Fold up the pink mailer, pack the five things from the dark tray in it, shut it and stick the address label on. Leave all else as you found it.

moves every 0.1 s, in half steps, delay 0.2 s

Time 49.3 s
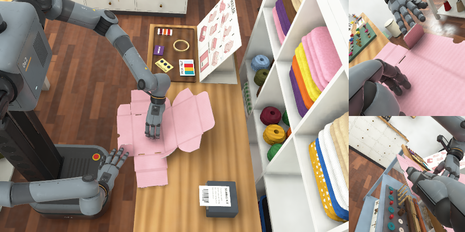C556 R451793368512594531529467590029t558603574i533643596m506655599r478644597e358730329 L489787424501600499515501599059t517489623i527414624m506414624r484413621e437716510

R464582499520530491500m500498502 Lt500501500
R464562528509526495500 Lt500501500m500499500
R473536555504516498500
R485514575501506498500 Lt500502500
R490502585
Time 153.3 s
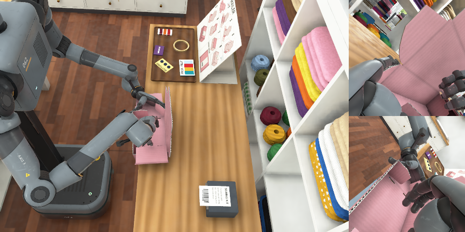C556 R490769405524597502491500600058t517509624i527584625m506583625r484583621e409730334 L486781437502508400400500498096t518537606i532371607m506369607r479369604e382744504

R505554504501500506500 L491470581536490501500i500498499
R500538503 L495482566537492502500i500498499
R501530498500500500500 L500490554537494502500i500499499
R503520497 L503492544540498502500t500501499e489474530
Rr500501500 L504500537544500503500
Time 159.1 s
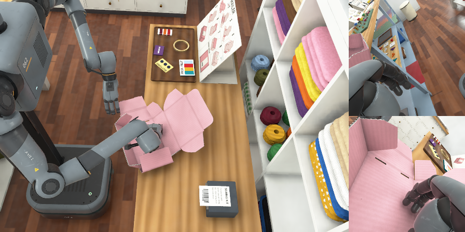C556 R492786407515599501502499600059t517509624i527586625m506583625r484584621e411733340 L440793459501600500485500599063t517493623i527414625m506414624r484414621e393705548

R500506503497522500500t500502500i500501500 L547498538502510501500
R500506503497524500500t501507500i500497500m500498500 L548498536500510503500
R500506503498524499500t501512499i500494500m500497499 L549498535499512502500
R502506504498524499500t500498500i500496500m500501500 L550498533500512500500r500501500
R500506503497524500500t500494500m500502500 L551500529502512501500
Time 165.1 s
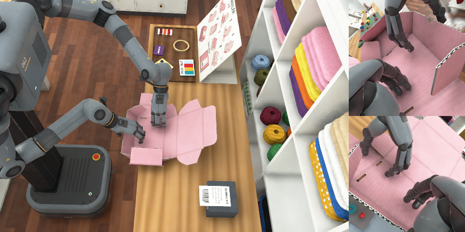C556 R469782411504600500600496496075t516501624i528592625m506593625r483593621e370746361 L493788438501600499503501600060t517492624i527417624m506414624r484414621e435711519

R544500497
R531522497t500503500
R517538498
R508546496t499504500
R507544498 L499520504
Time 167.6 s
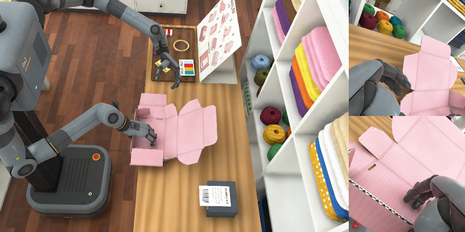C556 R480787411506600500600494496074t517501624i528592625m506592625r483593621e378747362 L504758467468533411409464519062t517493624i527414624m506414624r484414621e417704540

L531498512485500544500e547502455
L512502504e517500483
hold
Rt500501500
hold
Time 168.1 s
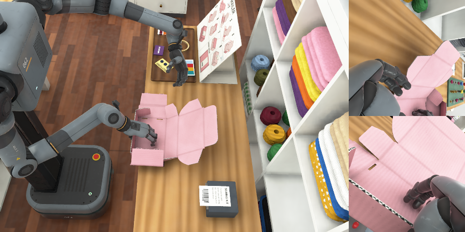C556 R480787411506600500600494496075t517501624i528592625m506593624r483593621e378747362 L512754471462498407435429528062t517493624i527414624m506414624r484414621e431704529

Rt499500500
Rt499500500m500503501
L504504501
Rt500501500
L504502498
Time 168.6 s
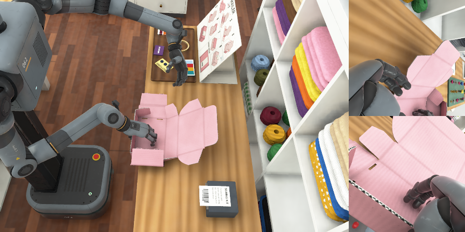C556 R480787411506600500600494496076t517501623i528592625m506594625r483593621e378747362 L512754471462499408435429528062t517493624i527414624m506414624r484414621e431704529

Rm500502501
hold
Lt500501500i500497500m500499500
Lt500512500i501486497m500492499r500496500
Rt500501501m500502501 Lt500528495i503471491m500482497r499486498
Lt500535489i504464485m500465489r497472493
Lt501530485m500466486r496463485
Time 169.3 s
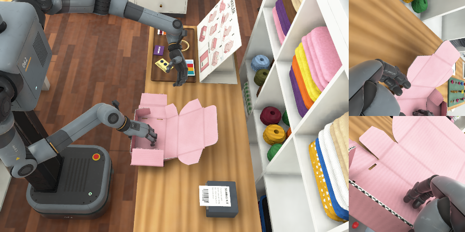C556 R480787411506600500600494496076t517501623i528592625m506594625r483593621e378747362 L512754471462499408435429528069t516496624i528409624m506412624r484413621e431704529

Rm500501501 Lt501518488i502484490m500478489
Lm500489492
Lt500503496m500495496r499494495
hold
Rt501500500
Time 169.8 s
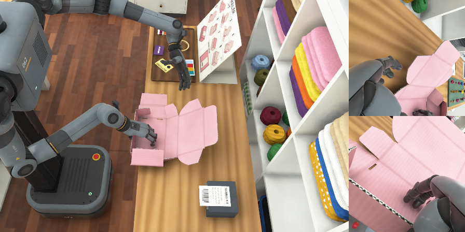C556 R480787411506600500600494496077t517500624i528592625m506594625r483593621e378747362 L512754471462499408435429528096t517535609i532371607m506372609r480373607e431704529

Rt500506500i500497500m500498500r500495500 L508508494499498504500i500501501r500501501
L526530467495496519500t500496503i500503502m500501501
Ri500497500m500497500 L542550439490496531500t500497502m500502503r500502502
L539552423490496531500t500497502i500503502m500501501r500502502
Rr500499500 L528542417494498523500t499492505i500506504m500504502
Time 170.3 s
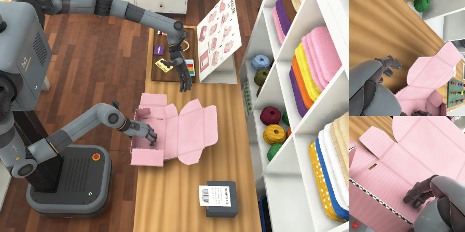C556 R480787411506600500600494496072t517503624i528590625m506594624r484589621e378747362 L514757468464495407439426528096t517536607i532371607m506369607r480371605e434706524

L512524419497498513500t499500500i500500501m500501501e519516433
L498512421t500502499
Rt500500501i500501500m500499501 L487506433501498498500
Rt500499500i500502500 L478504441501500493500
Rt500498500m500499501 L464500465503500484500
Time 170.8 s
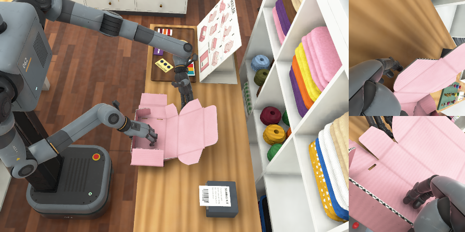C556 R480787411506600500600494496070t517504624i527589625m506593624r484587621e378747362 L519765446467483407453418532096t516532609i531374610m506372610r480373607e444711503

Ri500502500 L451494484503500474500i500500499
Rt500499500 L444492496503500464500e441510579
R497514497t500499500m500500501 L442494499504500457500
Ri500501500 L443504500504500451500
L446514503502498450500
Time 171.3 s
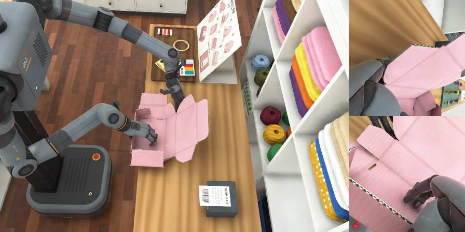C556 R480787411506600500600494496074t517501624i528591625m506593624r484587621e378747362 L509764438465492407437428530096t517534608i531373609m506372610r480373607e431716518

L451524504499498450500
Rt500504501i500499500m500499501 L455530505498496449500
Rt500505501i500498500 L465534502494496457500i500501501
Rt500505501i500497500m500498501 L475538503492496462500
Rt500505500 L480542499491496464500
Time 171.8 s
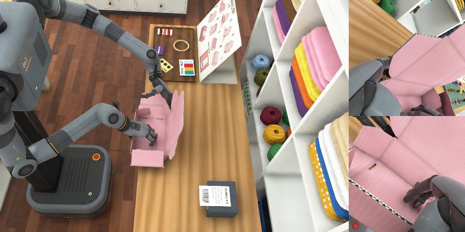C556 R480787411506600500600494496076t517500624i528592625m506593624r484587621e378747362 L494769439468511406410465526096t517534608i532373608m506372610r480373607e413723528

L483542499491496467500
L490526500494496479500
Rt499500500i500501500
Rt499498500m500499500
Rt500497500i500502500 L501502498
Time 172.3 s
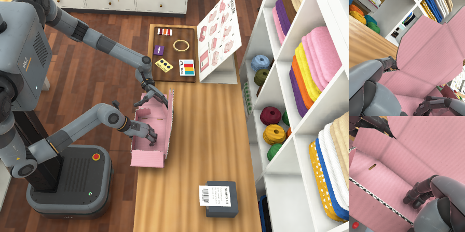C556 R480787411506600500600494496069t517505624i527589625m506593624r484587621e378747362 L489778440477513404403496523096t517534608i532372608m506372610r480373607e401735519

Rt500497500i500502500 L500502497500498500500i500502502
L498504490494488498500
L494508482488476496500i500503502
Ri500502500 L492508478487470494500
Rm500499501 L494508479487472494500
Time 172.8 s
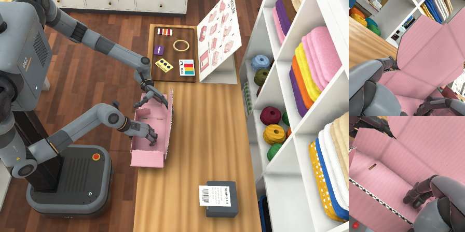C556 R480787411506600500600494496074t517500624i527590625m506593624r484587621e378747362 L489778439481512403402497519096t517534608i532372609m506372610r480373607e399736517

Rt500502500i500501500 L497514487490482497500m500501500
Rt500504501i500499500 L501518493
Rt500506501i500498500m500497501 L503522493497496500500i500502501r500504504
L502526494t498495504i500503502m500501501r501506505e505508478
Ri500498500m500496500 L501526493e505508478
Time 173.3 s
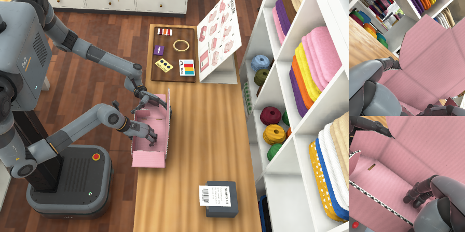C556 R480787411506600500600494496075t517501624i528591625m506594624r484587621e378747362 L488780437499504400400501501096t519537606i531374609m506372610r480373607e390742510

L499524494491498498500
Rt501502500r500499500
Rm500496501 Lm500501500
Rt501501500r500499500
Rt500499500m500496501r500499500
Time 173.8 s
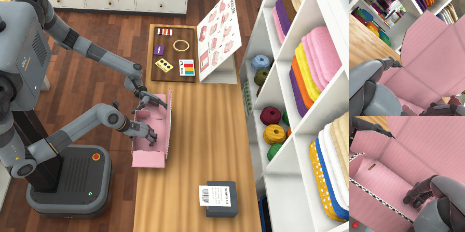C556 R480787411506600500600494496069t516506625i527589625m506594624r484587621e378746362 L488781436499507400400499501096t521537606i531374610m506373611r480378612e392740512

R497496500t500498500
R493470499t500498500i500501500r500499500
R494436498t500498499i500503500m500499500r499507500e508500494
R494410498t500496499m500502500e520500488
R496400492498496499500i500503500m500503500e520498488
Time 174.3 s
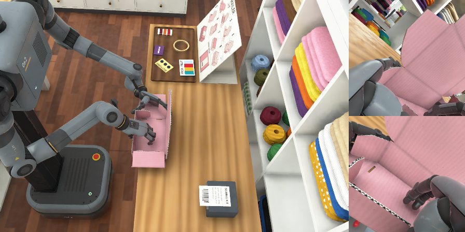C556 R478782411504600500600496496069t517505624i527589625m506591625r484586621e378747362 L488781436499507400400498501096t521537606i531374610m506374611r480378612e392740512

R498400480498488496500t500498500i500501500m500501500r500501500
R500408462499480492500t500497500i500502500m500502500r500502500
R501420442503472487500t500499500i500501500m500501500r500501500
R502444419505462481500t500498500i500502500m500502500r500502500
R505466401506454474500r500501500
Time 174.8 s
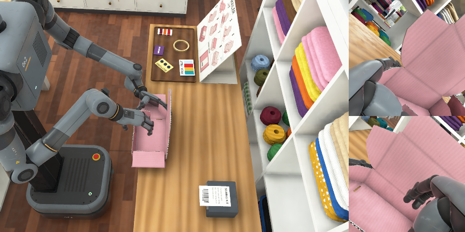C556 R477756405510599501599490507076t517500624i528593625m506593625r483593621e381746357 L488781436499507400400499501096t521537606i531375610m506374611r480378612e392740512

R506486407509452474500t500498500i500502500m500502500r500502500
R505500424515452476500
R506506438516452480500
R507508447515458481500
R508510458514468486500
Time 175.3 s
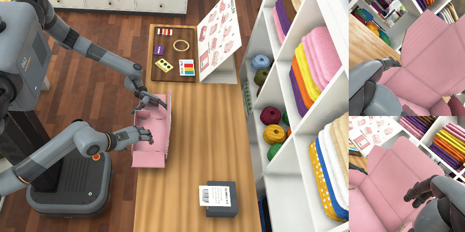C556 R477749384529594518582466547081t516498624i528595625m506596625r483596621e366732329 L488781436499507400400499501096t521537607i531374610m506374611r480378612e392740512

R509512466510474490500e520414434
R510512469509476492500e524434455
R508512471509476492500e517474483
R507510472510474490500e507520511
R513518477515472479500e500572544
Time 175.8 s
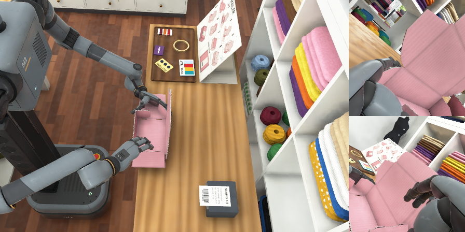C556 R478750375532588535560452564081t516498624i528595625m506596625r483596621e368708308 L488781436499507400400499501096t521537607i531374610m506374611r480378612e392740512

R524534481520470460500
R533554488525472443500
R545574505530478429500
R543574520526488433500
R525544520515496463500
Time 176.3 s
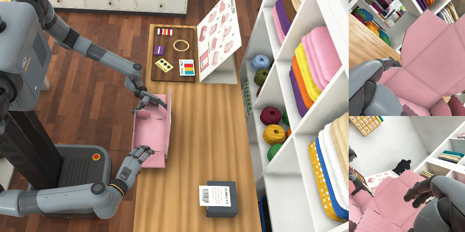C556 R483758370549565558521426564081t516498624i528595625m506596625r483596621e370727323 L488781436499508400400499501096t521537607i531374610m506374611r480378612e392740512

hold
hold
hold
hold
hold
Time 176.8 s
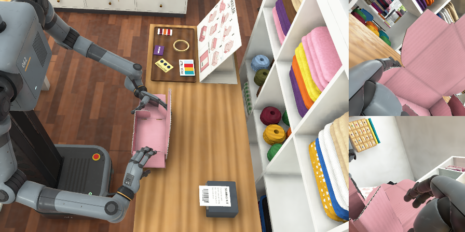C556 R488765373560545566499418557081t516498624i528595625m506596625r483596621e379739337 L488781436499508400400499501096t521537607i531375610m506374611r480378612e392740512

R506504499
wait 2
R508520522506500499500
R510532542510500498500t500502500i500499500m500498500r500498500
R510524544503500500500t500504501m500499500
R509510536493500502500t501507501i500497500m500498500r500495500
R509502528487498503500t501508501i500497501m500498500
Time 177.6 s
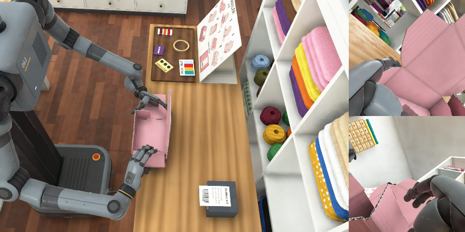C556 R488767376560543567499417555081t516498624i528595625m506596625r483596621e381740341 L488781436499508400400499501096t521537607i531375610m506374611r480378612e392740512

R509504523486498501500t501507500i500497500r500497500
R509506520485498503500t500504500i500498500m500498500r500498500
R510508519483496505500r500498500
R511514514475494508500t500502500i500498500m500497500r500497500
R513520513464492509500r500497500
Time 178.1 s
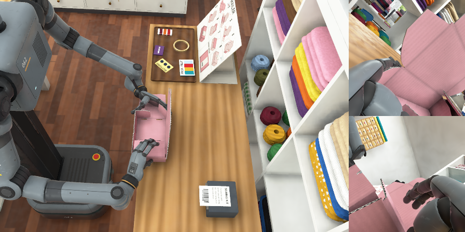C556 R490770385559551563499423563068t517507624i528591625m506593625r484590621e381740341 L488781436499508400400499501096t521537607i531375610m506374611r480378612e392740513

R514522511456492510500t500503500i500498500
R514522511450492514500t500503500i500498500m500498500r500498500
R513520513449492515500i500498500r500498500
R511520512450494514500t500503500i500498500m500498500r500497500
R509518508455498507500i500498500m500498500
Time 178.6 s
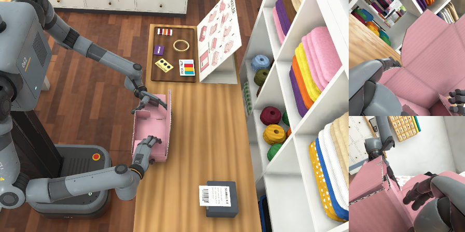C556 R492775388550575544500449586063t517509624i527589625m506590625r484587621e386735332 L488781436499508400400499501096t521537607i531375610m506374611r480378612e392740512

R506518505460500501500t500503500i500498500m500498500r500498500
R503516503463500501500t500504500i500497500m500497500r500498500
R502514501467500502500t500505499i500496499r500498500
R504510498474500500500t501506499i500496500m500496500r500497500
R504510495479500501500t501507499i500495500m500494500r500496500
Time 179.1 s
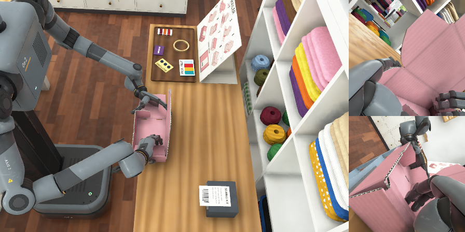C556 R493780390544589511500488599057t517512624i527585625m506586625r484583621e395729326 L488781436499508400400499501096t521537607i531375610m506374611r480378612e392740513

R503508493484500500500t501508499i499493500m500493499r500495500
R503506493490500500500t500508499i499492499m500492499r500496500
R505504491494500501500t500508499i499491499m500492499r500496500
R504502488t500509499i499490499m500491499r500497500
R504502488502500501500t501509499i499490499
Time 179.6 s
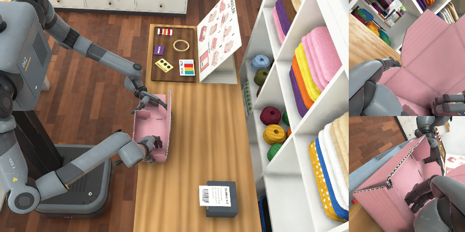C556 R493781389544590495500506600046t517520623i527581625m506583625r485577621e397729326 L488781436499508400400499501096t521537607i531375610m506374611r480378612e391740513

R504500488507500501500t501510499i499489499 Lt496495503
R506498487510500500500t501510498m500492499
R506496487510500500500t501510498i499487498
Rt502510498i499486498m500491498
R505498491t502511498i499484498m500490498
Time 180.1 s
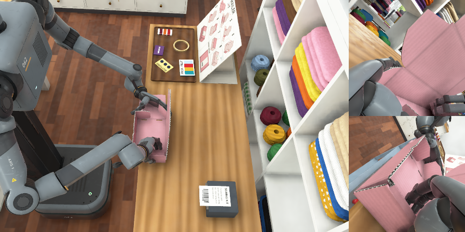C556 R493781387543590497500503600042t516523623i527581625m506581625r485575621e397729326 L488781436499508400400499501096t520537606i531375610m506374611r481379612e391741512

R506498492503502500500
Rt503512497i499483497
R506498492503500500500t503513497i499483497m500489497
Rt503513497i499482497
Rt503514497i499482497m500489497
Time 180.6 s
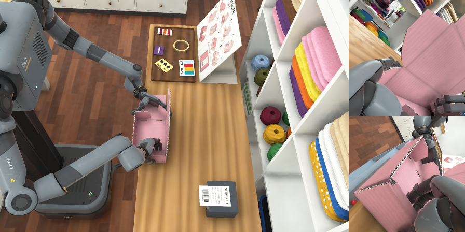C556 R493781387543590499501501600040t516524622i527581625m506581625r485575621e396728325 L488781435499508400400500501096t520537606i531375610m506374611r481379612e391741512

Rt503514497i499481497
Rt503515497m500488498
Rt504515496i498480496m500488497
Rt504516496
Rt504517496i498479496m500488497
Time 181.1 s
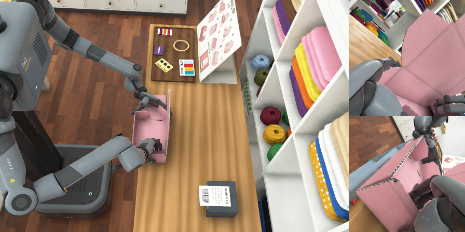C556 R493781386544590499500501600038t516526622i527581625m506580625r485575621e396728325 L488781435499508400400500501096t520537606i531375610m506374611r481379612e391741512

hold
R505496497t505518495i498478495
Rt503522493i499486497m500490499r500495500
Rt503522491m500492499r501491500
R502498510t503523491i499492498m500492499r501491500 L500518503
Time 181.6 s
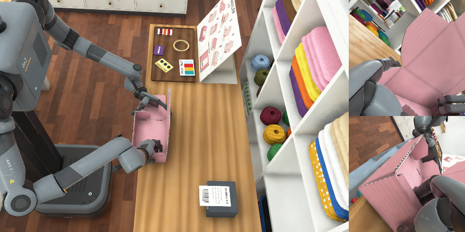C556 R493781385544590498501501600017t518533621i525564622m506570622r485575621e396728325 L488781435499508400400500501096t519537606i531375610m506374611r481379612e391741512

Rt503524489i499491497m500494499r501492500
Rt503525489i499490496m500495499r501494500 L500518503
Rt503521491i499492497
Rt501508497i500497499m500499500r500501500
R501500514501498498500t501500500i500501500m500501500r500504500 L500520503
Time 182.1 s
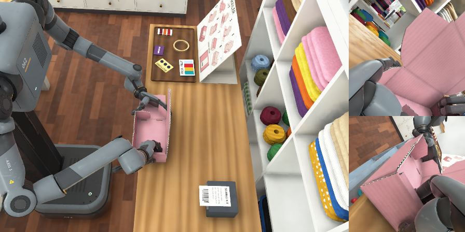C556 R494781384544590499501501600004t517537621i525558622m506559621r486563621e396728325 L488781435499508400400499501096t519537606i531375610m506374611r481379612e391741512

R503500513501498483500 L500522503
R505502509502500463500 L500526503
R509504505502500453500
R510504503501498452500t500506498
R513504503501500452500t499507498i500498500e449516515 L500526503
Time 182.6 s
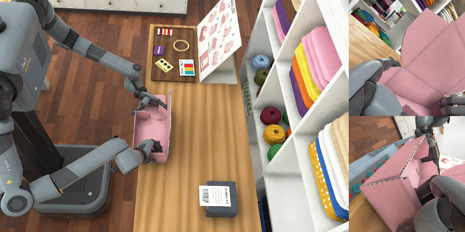C556 R494781386555583499501501600011t517531623i525559622m506560621r486565621e391729325 L489781435500508400400499500096t519537606i531375610m506374611r481379612e391741512

R513506503502500453500t499508497i500498499e456514516
R510504503500500469500t499509497i500497499e475508508
R509500502500500487500t499509497e492502504 L497524503
Rt499509497e499502502
Rt499510496
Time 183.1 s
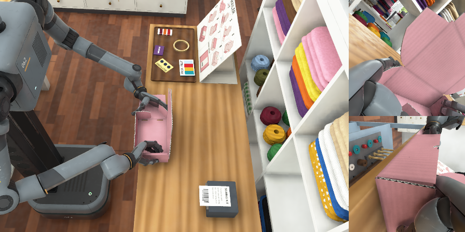C556 R496781385583556500500500600009t518533622i525559622m506560621r486565621e380732327 L489782435501509400400499499096t519536607i531374610m506374611r480377611e391741512

hold
R506500505502500501500t499510496
R509502505501500506500t499511496i500497499 Li500503502
R509504505500500510500
R511504506500498513500t499512496
